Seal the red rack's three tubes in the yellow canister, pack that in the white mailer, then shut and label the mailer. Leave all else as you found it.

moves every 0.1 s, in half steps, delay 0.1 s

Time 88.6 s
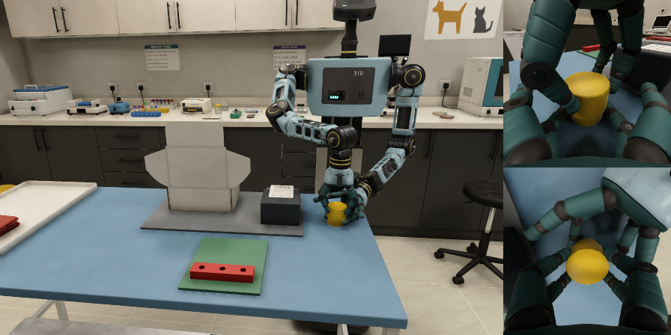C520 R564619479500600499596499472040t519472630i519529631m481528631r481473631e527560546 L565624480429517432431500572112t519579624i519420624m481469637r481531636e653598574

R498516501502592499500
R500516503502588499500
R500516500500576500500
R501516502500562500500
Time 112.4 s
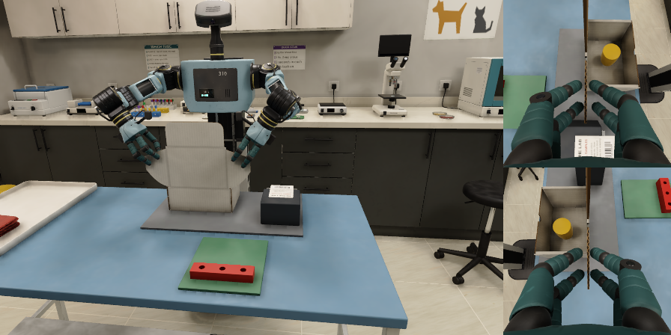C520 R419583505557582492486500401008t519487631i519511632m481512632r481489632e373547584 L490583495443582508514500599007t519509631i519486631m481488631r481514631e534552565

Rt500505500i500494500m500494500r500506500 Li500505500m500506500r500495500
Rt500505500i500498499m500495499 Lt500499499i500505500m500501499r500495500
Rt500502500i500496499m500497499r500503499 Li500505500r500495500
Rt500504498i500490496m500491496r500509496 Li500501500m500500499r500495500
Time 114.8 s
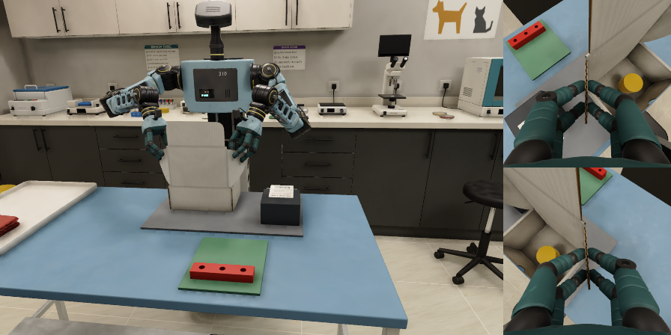C520 R425583514528581449414498449000t518492630i519506631m481508631r481494631e358552597 L487583505458581458431502572000t519506631i519492631m481492631r481506630e546575584

R521502514493548498500 L483504520494452505500
R522504513490548497500 L483504520494454505500
R522504513490546497500 L483504520491454504500e482520516
R522506513488546497500 L481506522491454504500e479520516
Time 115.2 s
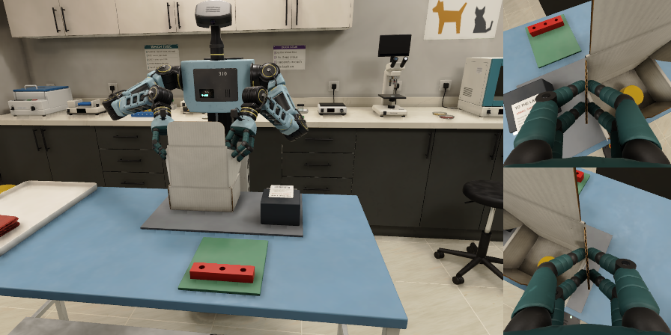C520 R428584516516579441404497471000t518492630i519506631m481508631r481494631e361555596 L485584508468579448416502554000t519506631i519492631m481492631r481506630e544579587

R522506513488546497500 L480506520489454506500e476522515
R522508516485546496500 L481508522486454508500
R520510517480544497500 L482510523482456509500
R521516522473540498500 L485516526477462510500
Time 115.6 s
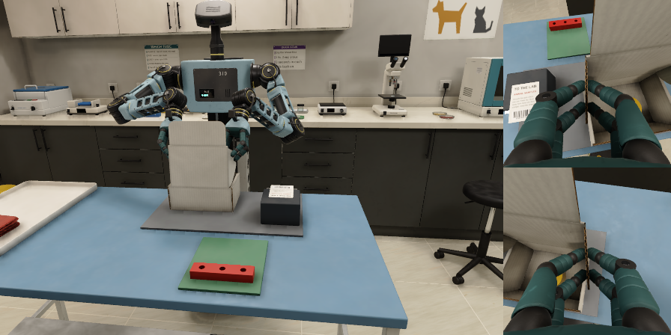C520 R431585518499574433400498500000t518492630i519506631m481508631r481494631e366558593 L482585511483574435404501527000t519506631i519492631m481493631r481506630e541583590

R518522527466532498500e534554515 L490522530470470510500
R514528529460524500500e526566531 L492528533462478509500
R510532533457514502500e515572546 L498534534456488508500
R507536532454506505500e507568555 L501538534453494508500
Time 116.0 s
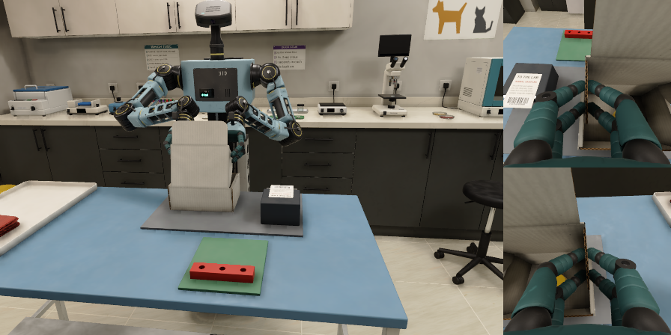C520 R434588522487560421401501517000t518492630i519506631m481508631r481494631e371566594 L481587515491560421401498510000t519506631i519492631m481493631r481506630e540588598

R504540532452502506500e500562560 L504542532452500506500
R503540530453498508500e501558564 L504542529454502505500
R503536528459498508500e507560570 L502538526460504503500
R503530520468498507500e511554564 L500532520468504501500e513508560
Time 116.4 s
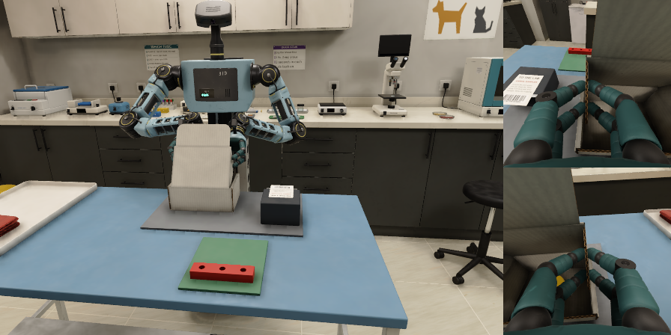C520 R434593526485538409402503518000t518492630i519506631m481508631r481494631e372576603 L482593520490537408401497510000t519506631i519492631m481492631r481506630e547591612

Re511536544
R500510507490500503500 L500512507490502500500
hold
hold
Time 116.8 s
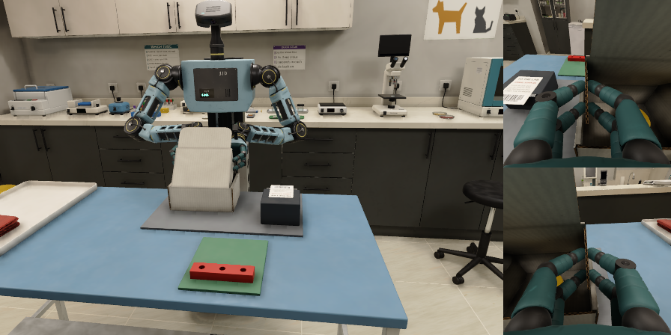C520 R435596528484527405401502517000t518492630i519506631m481508631r481494631e374583611 L482596522488527404401497511000t519506631i519492631m481493631r481506630e549592619

hold
Rt500508497i500488494m500485493r500512495
Rt500503499i500495498m500494498r500505498
Rt500499500i500501500m500501500r500499500
Rt500497500i500503500m500503500r500497500
Rt500495500i500505500m500505500r500495500
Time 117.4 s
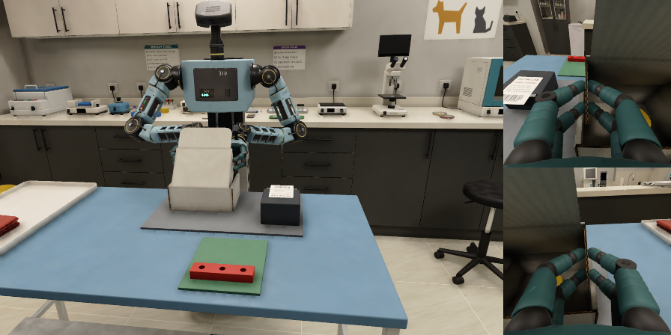C520 R435596528484527405401502517001t518491631i519508632m481509632r481493631e374583612 L482596522488527404401498511000t519506631i519492631m481493631r481506630e549592620

Rt500484500i500517499m500516499r500484500
Rt500474500i500527499m500527498r500474500
Rt500475500i500527499m500527499r500473500
Rm500518499
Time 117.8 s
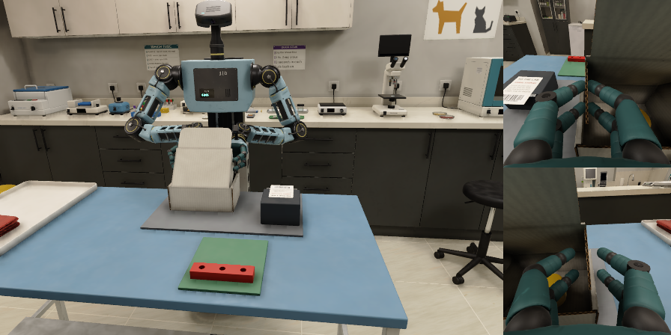C520 R435596528484527405401502517039t518471631i519527632m481528631r481475632e374583612 L482596522488527404401498512000t519506631i519492631m481493631r481506630e549592620

Rm500508500
Ri500504500
hold
hold
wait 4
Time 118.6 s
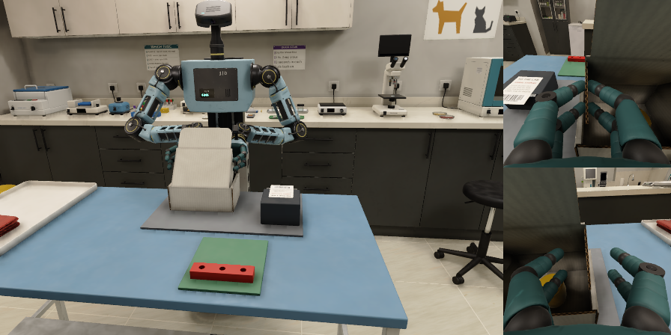C520 R435596528484527405401502517064t518460631i519540631m481540631r481461631e374583612 L482596522488527404401498512000t519506631i519492631m481493631r481506630e549592620

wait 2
Lt499489495i500517491
R501498504
R504492525e501514522
R503484548501498502500e502524543
R491472554502490509500e482518556
R473460548504480519500e457500555
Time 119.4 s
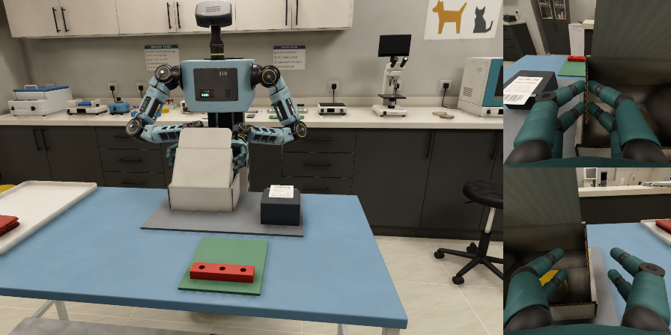C520 R435595531485527405401502516064t518460631i519540631m481540631r481461631e374585615 L482596522488527404401498512000t519506631i519492631m481493631r481506630e549592620

R459456528506472525500e435480547
R450454513507466530500e421458532
R447454502508464531500e413438518
R449452498510464533500e412422509
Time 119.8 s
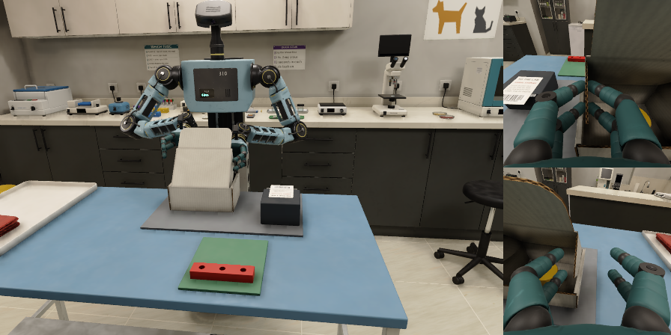C520 R429588537496530405401487500064t518460631i519540631m481540631r481461631e365583623 L482596522488527404401498512000t519506631i519492631m481493631r481506630e549592620

R454450495510464533500
R461448494510464533500
R470446493510466533500
R480442490510466530500
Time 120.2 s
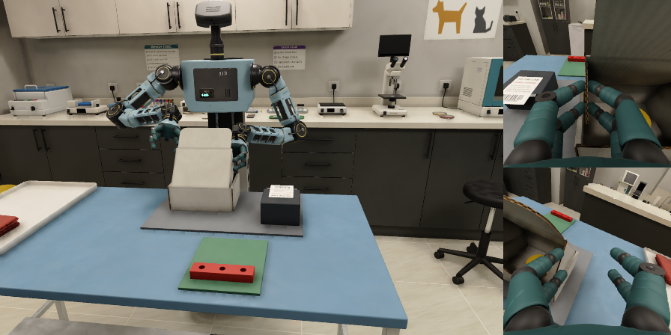C520 R422580536510536407407470479064t518460631i519540631m481540631r481461631e351570624 L482596522488527404401498511000t519506631i519492631m481493631r481506630e549592620

R493438488510464530500
R502436486510464530500
R509434486510464533500
R514434485510464533500
